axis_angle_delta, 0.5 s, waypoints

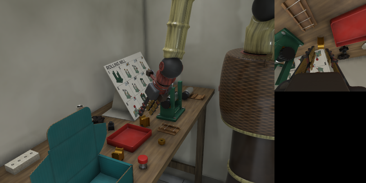R 450 339 77, 53 -23 -82, 39 92 0, 40. Camera -4 1128 490, 50 -80 -33, -85 -52 -5

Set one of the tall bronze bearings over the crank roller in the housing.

position: -0.2 0.5 -3.5; rotation: 0.55 0.10 -0.83 0.6
